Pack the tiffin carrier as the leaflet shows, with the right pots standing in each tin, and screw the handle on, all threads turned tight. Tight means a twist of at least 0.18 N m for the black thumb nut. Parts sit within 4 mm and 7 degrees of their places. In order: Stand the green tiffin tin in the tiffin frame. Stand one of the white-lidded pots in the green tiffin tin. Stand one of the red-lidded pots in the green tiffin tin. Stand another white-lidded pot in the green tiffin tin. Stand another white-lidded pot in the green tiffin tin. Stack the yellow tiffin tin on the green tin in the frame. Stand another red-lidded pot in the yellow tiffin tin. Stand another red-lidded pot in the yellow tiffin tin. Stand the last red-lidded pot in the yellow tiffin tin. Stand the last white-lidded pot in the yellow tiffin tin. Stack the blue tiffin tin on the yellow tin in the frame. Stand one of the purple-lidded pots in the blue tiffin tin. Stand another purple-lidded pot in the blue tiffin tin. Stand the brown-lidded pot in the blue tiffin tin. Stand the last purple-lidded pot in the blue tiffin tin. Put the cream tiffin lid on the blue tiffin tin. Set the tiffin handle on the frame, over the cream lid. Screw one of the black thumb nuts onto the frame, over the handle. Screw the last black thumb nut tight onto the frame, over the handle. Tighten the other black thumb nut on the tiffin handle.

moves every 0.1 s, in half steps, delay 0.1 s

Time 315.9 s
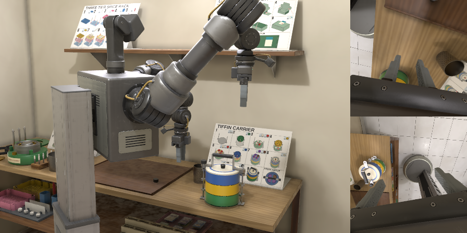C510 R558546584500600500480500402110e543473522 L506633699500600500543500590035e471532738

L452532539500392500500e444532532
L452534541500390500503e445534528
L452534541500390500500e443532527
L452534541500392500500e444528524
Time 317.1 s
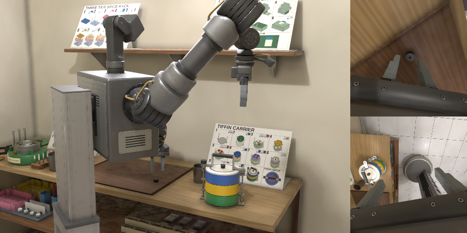C510 R558546584500600500480500402110e543473522 L477655723500600500406500466038e436549751

L497518503
L500506500500498500500
hold
hold
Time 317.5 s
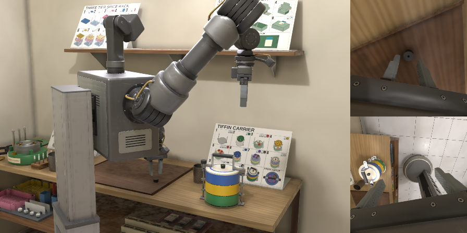C510 R558546584500600500480500402110e543473522 L475659725500600500411500455038e434552751

hold
L500502500
L500510500
L500520500
L500534498
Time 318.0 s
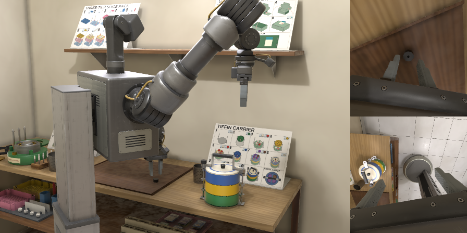C510 R558546584500600500480500402110e543473522 L475660725500600500411500455038e435553751

L500542498
L500534500
L500520500
L500510500
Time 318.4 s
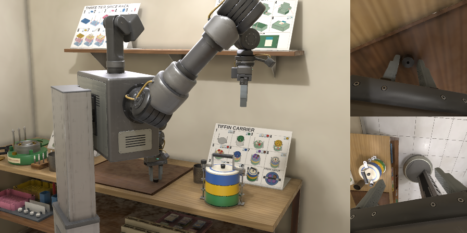C510 R558546584500600500480500402110e543473522 L475667725500600500411499455038e436557750

hold
L500502500
hold
L500500500500500500462
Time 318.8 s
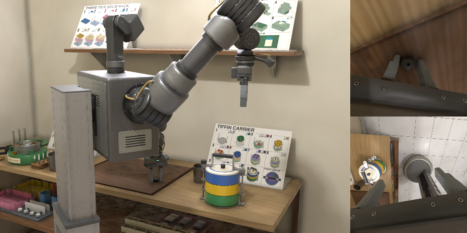C510 R558546584500600500480500402110e543473522 L475669725500600500411500455038e436558750

hold
hold
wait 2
L500498500
L500488500
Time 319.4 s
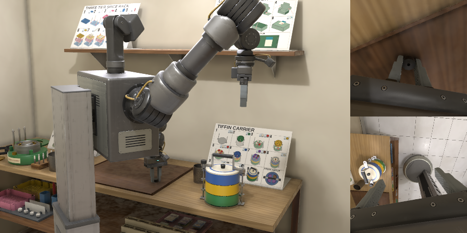C510 R558546584500600500480500402110e543473522 L475669725500600500411500455025e436558750

L502472500500498500500
L515450492500490500500
L537430485500480500500e527460500
L562422474500472500500e554456493
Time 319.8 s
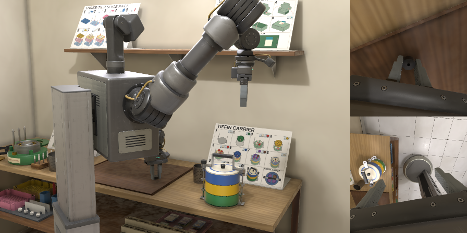C510 R558546584500600500480500402110e543473522 L476663724500600500412500452025e436555751

L583428467500468502500e577460485
L592440463500466502500e589472476
L600446461500464500500e590472472
L600450461500466500500
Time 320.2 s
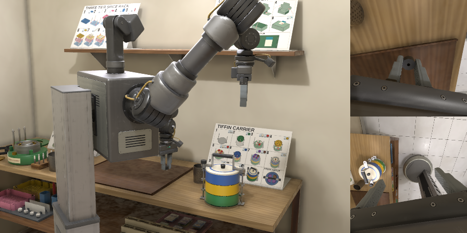C510 R558546584500600500480500402110e543473522 L491649718500600500424500435025e449547748

L600448461500466500500
L600450461500466500500
L598450461500468500500
L599450457500468500500
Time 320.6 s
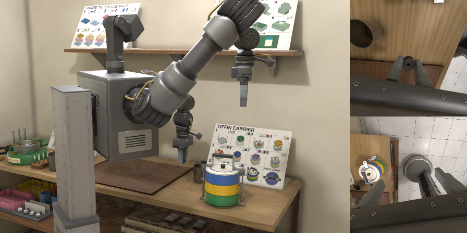C510 R558546584500600500480500402110e543473522 L511639710500600500443500418025e467542741

L598448453500466500500e582460439
L595450450502466500500e578450433
L592448446501466498500e573452428
L587450442500466500500e568458424
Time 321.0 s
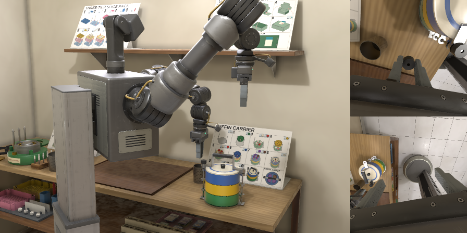C510 R558546584500600500480500402110e543473522 L531628701500600500464500407025e483535728

L585446436500466498500e568462415
L582448432500466500500e561466413
L577450427500468500500e556466408
L574450424500468500500e552474403
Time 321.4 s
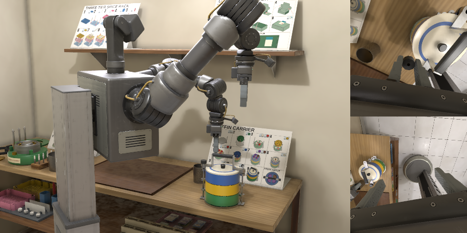C510 R558546584500600500480500402110e543473522 L549618688500600500487500401025e497527712

L571450421501466498500e549480397
L568458415500466498500e546480386
L568470415500466498500e543490374
L562498425500470500500e538522379
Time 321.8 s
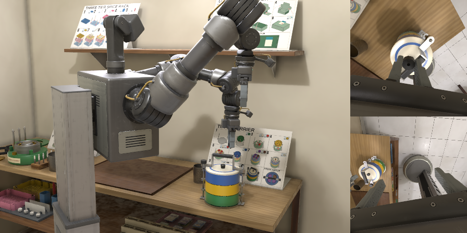C510 R558546584500600500480500402110e543473522 L564608672500600500511500401025e507522690

L542538446500474500500
L524554471500482498500
L510544491
L502524501
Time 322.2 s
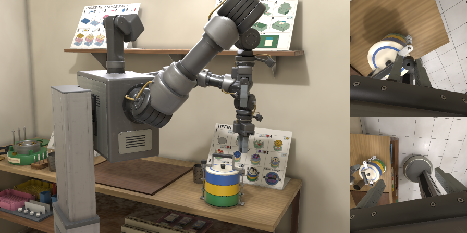C510 R558546583500600500480500402110e543473522 L573612660499600500530500405025e513529671

L497512503
L498506500
L500502498
hold
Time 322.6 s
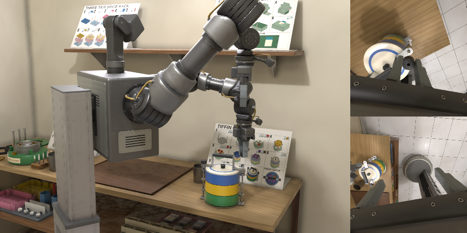C510 R558546584500600500480500402110e543473522 L573616660500600500530499405025e513532672

hold
hold
L498512500
L498524499
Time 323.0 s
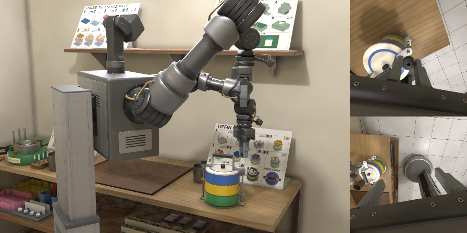C510 R558546584500600500480500402110e543473522 L573616660500600500530500405025e513532671

L498536499
L500538500
L500532500
L500520500
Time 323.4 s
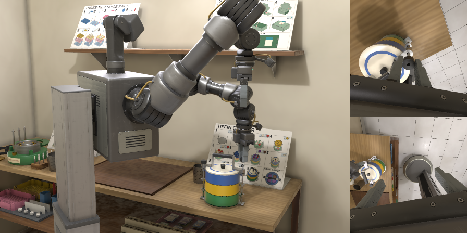C510 R558546584500600500480500402110e543473522 L573621660500600500530500405025e514536672

L500512502
L498508500
hold
L498504500500500502500
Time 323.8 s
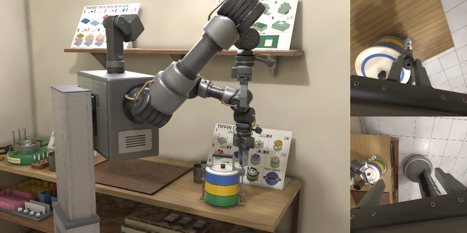C510 R558546584500600500480500402110e543473522 L573626660501600500530500405025e514538671

hold
hold
hold
hold
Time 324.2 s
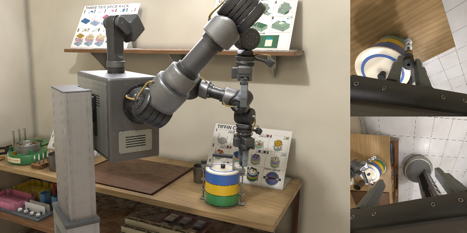C510 R558546584500600500480500402110e543473522 L573626660500600500530500405025e514539670

hold
L500508498
L500516498500506500500
L500516500500542500500
L498508500500582500500
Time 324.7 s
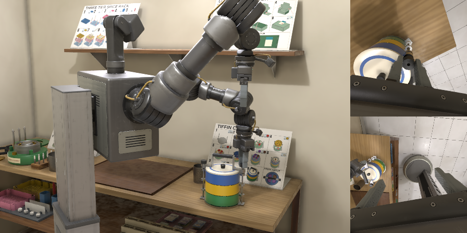C510 R558546584500600500480500402110e543473522 L573628660500600500526500404025e514540670

L498504500500602500500
L498504500500606500500
L498504500500608500500
L498504500500610500500
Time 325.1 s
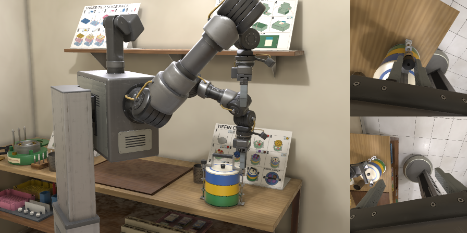C510 R558546584500600500480500402110e543473522 L573628660500600500458500409025e514537670

L498504500500608500500
L498504500500608500500
L498504500502610500500
L498504500502610500500
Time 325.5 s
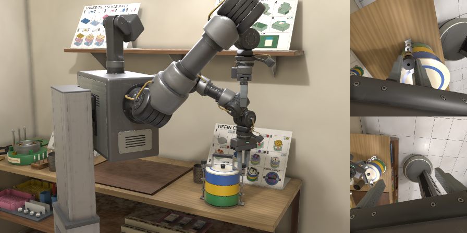C510 R558546584500600500480500402110e543473522 L573628660500600500407500463025e514533670

L500504500500608500500
L500504500500608500500
L500504500500608500500
L500504502500608500500
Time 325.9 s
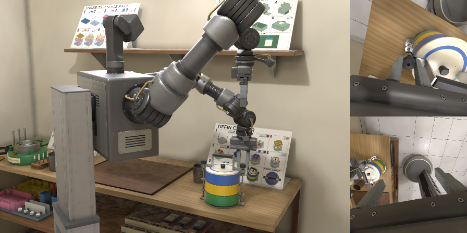C510 R558546584500600500480500402110e543473522 L573628660500600500407500538025e514529668

L500504500500608500500
L500504500500608500500
L500502500500608500500
L500502500500606500500
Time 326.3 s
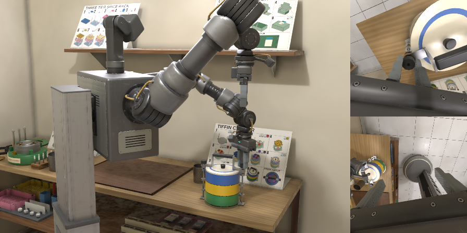C510 R558546584500600500480500402110e543473522 L573629660500600500451500587025e514529668

L500504500500608500500
L500504500500608500500
L500502500500608500500
L500502500500608500500
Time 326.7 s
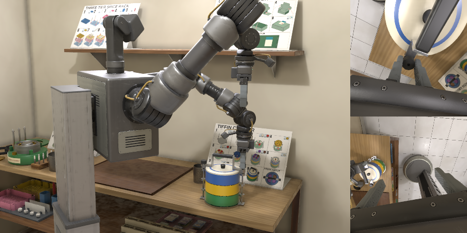C510 R558546584500600500480500402110e543473522 L573629660500600500533500594025e514529668

L500504498500608500500
L500504498500608500500
L500504498500608500500
L500502498500608500500
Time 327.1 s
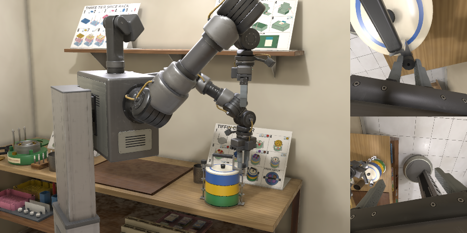C510 R558546584500600500480500402110e543473522 L573629660500600500589500546025e514529668

L500502498500608500500
L500504498500606500500
L500504498500588500500
L500504498500550500500
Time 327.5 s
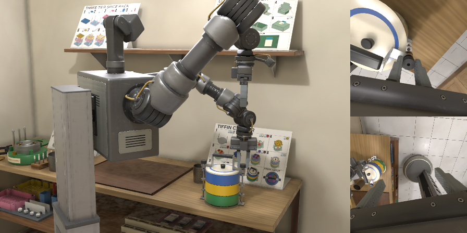C510 R558546584500600500480500402110e543473522 L573629660500600500596500473025e514529668

hold
hold
hold
L500500500500500500500
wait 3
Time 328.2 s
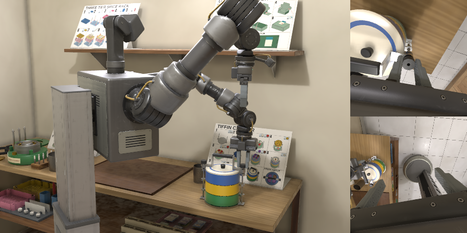C510 R558546584500600500480500402110e543473522 L573629660500600500592500460025e514529668

L500500500500500500510
L500500500500500500508
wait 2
L500500500500486500500
L500502498500444498500e501528514
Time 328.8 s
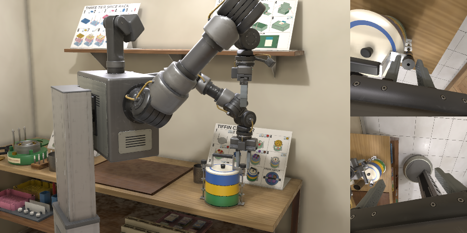C510 R558546584500600500480500402110e543473522 L573629660500600500592500460033e514529668

L500502498500404498500e503552522
L498502500500386500500
L497502503500384502500e501542498
L498500500500384502500
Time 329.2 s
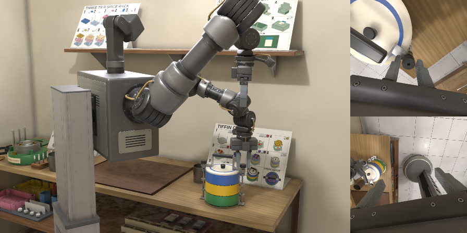C510 R558546584500600500480500402110e543473522 L573629660500600500599500515033e514537670

L498500499500384500500
L500500498500384500500
L500500502500384500500e501506498
L500500502500384500500
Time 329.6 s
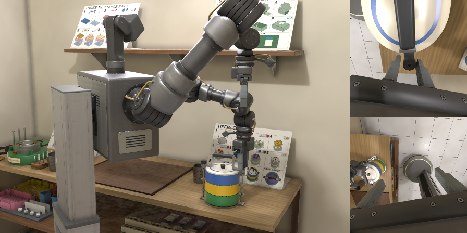C510 R558546584500600500480500402110e543473522 L573629660500600500564500577033e514543669

L500500502500384500500e500500502
L500500498500382500500e498500499
L500498500500384500500e500498502
L500500498500382500500e498498500
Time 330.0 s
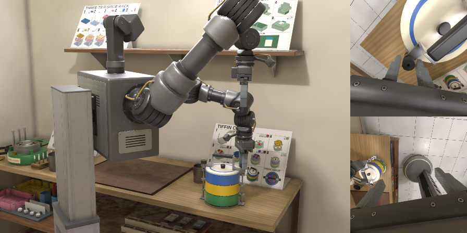C510 R558546584500600500480500402110e543473522 L573629660500600500477500597033e514543669

L498500500500382500500e500500502
L498500500500382500500e500500500
Re498502500 L500500500500384500500e500502498
L500500500500384500500e501502498
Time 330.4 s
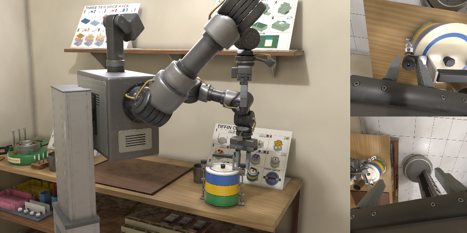C510 R558546584500600500480500402110e544472522 L573629660500600500412500547033e514543670

Re496504501 L500500500500382502500e501500498
L500498502500380500500e500498500
L498502500500382500500e500504502
L500498500500384500500e500496500
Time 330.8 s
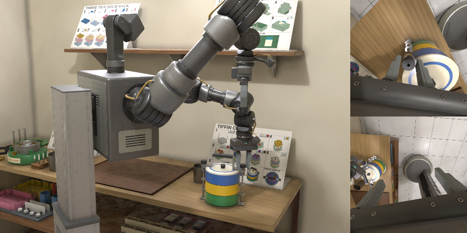C510 R558547584500600500480500402110e543473522 L573629660500600500406500467033e514544669

L498500500500382500500e501500498
L498500500500382500500e500502500
L500500500500384500500e501500498
L500500500500384500500e498500499
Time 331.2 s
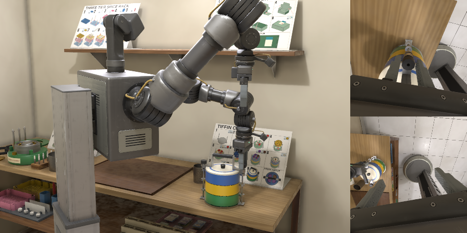C510 R558546584500600500480500402110e543472522 L573629660500600500461500408033e514543669

L500498500500396500500e500498498
L498498500498436500500
hold
L500500500500496500500
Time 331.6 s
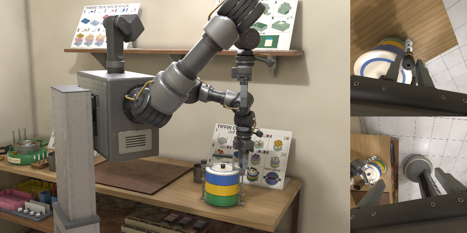C510 R558546584500600500480500402110e543473522 L573629660500600500527500404033e514543669

L500502500500500500467
hold
hold
hold
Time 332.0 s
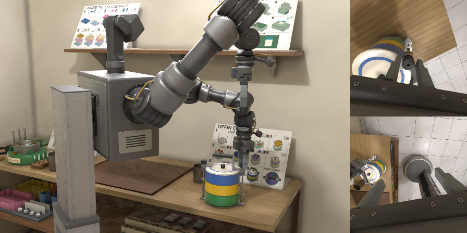C510 R558546584500600500480500402110e543473522 L573629660500600500528500404027e514544669

L500498500500514500500
L500498500500556500500
L500498500500596500500
L500498500500614500500
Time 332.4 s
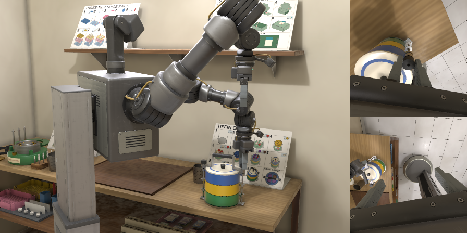C510 R558546584500600500480500402110e543473522 L573629660500600500521500402026e514543669

L500498500500618500500
L500500500500618500500e500484502
L500500500500618500500e500494500
L500500500500616500500e500498500
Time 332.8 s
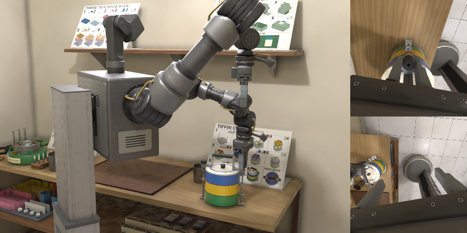C510 R558546584500600500480500402110e543473522 L573629660500600500436500423026e514539670

L500500498500616500500e500498502
Re502498500 L500498498500620500500e499500504
L500498498500618500500e502498501
L500500498500616500500e502496501
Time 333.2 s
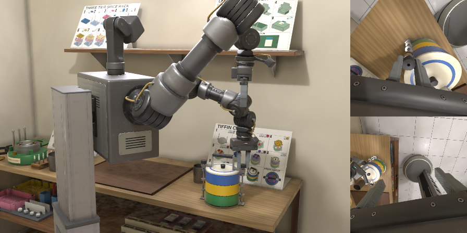C510 R558546584500600500480500402110e543473522 L573629660500600500400500496026e514538670

L500500500500618500500e500500502
Re500500500 L500500500500620500500e500502502
L498500500500618500500e499500502
L498500500500618500500e501500504
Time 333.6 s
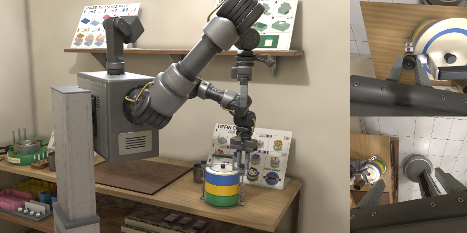C510 R558546584500600500480500402110e543474522 L573629660500600500429500571026e514538670

L498498500500618500500e499500502
L498498500500620500500e499500502
L498500500500620500500e498500500
L498500500500618500500e498496499
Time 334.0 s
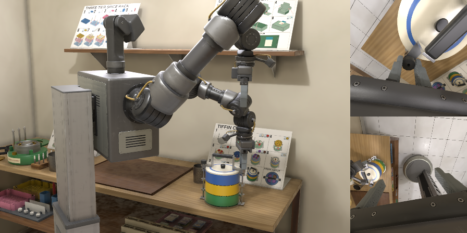C510 R558546584500600500480500402110e543473522 L573629660500600500495500600026e514538670

L498500500500618500500e498496499
L498498500500618500500e498502500
L498498500500618500500e498506500
L498498500500618500500
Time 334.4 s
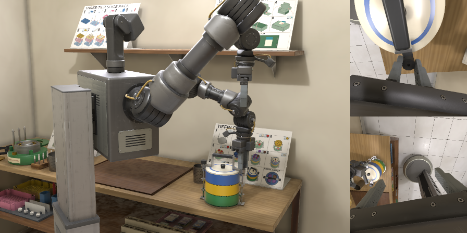C510 R558546584500600500480500402110e543473522 L573629660500600500578500563026e514538670

L498498500500618500500e498490499
L500500500500616500500
L500498500500618500500
L500498500500618500500
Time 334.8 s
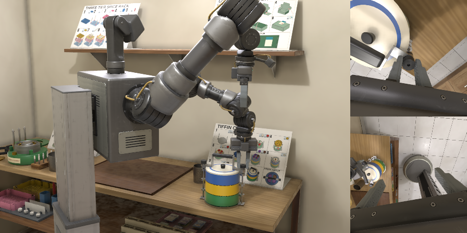C510 R558546584500600500480500402110e543473522 L573629660500600500599500485026e514537670

L500498500500604500500
L500498500500562500500
L500498500500522500500
hold
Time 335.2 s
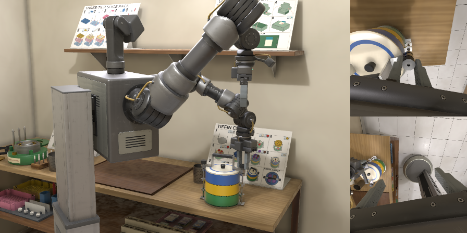C510 R558546584500600500480500402110e543473522 L573629660500600500567500426026e514532669

hold
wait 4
L500496500502500500510
L500496500500500500507
L500498500500500500500
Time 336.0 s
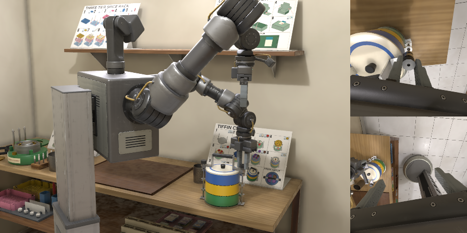C510 R558546584500600500480500402110e543473522 L573629660500600500566500425031e514532669

L500500500
L500500500500486500500
L500500500500446500500
L500500500500406500500
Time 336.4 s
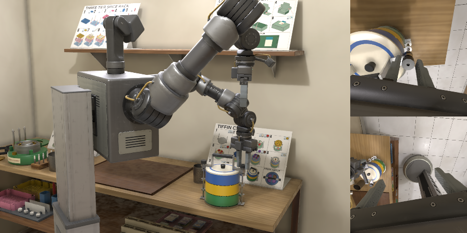C510 R558546584500600500480500402110e543473522 L573629660500600500568500427033e514532669

L498500500500386500500
L500500500500380500500
L498502500500380502500
L500500500500382502500
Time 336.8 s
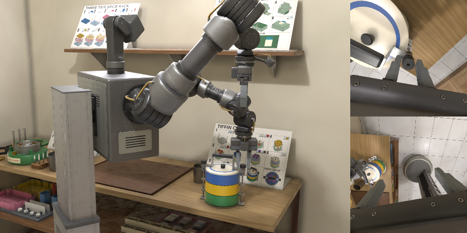C510 R558546584500600500480500402110e543473522 L574629660500600500600500503033e514536670

L500500500500384500500
L500500498500384500500
L498500500502384500500
L498500500500382500500e500512492
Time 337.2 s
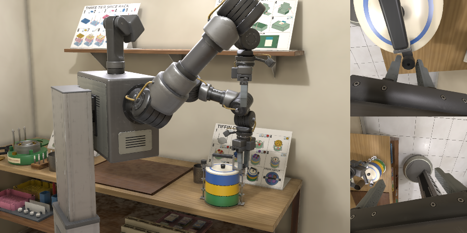C510 R558546584500600500480500402110e543473522 L573629660500600499573500568033e514542670

Re502498500 L500500500500384500500e501502496
L500500500500382500500e500500500
L498502499500384502500e500502498
L500494502500382500500e500498502
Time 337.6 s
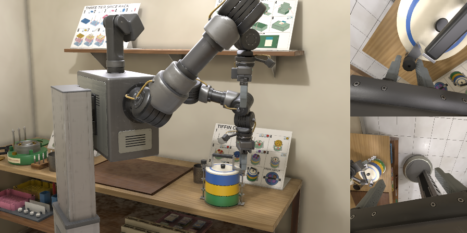C510 R558546584499600500480500402110e543473522 L573629660500600500488500599033e514544669

L500500500500382500500e500498502
L500500502500384500500e500500502
L500500500500384500500e500502500
L500500498500380500500e500502500
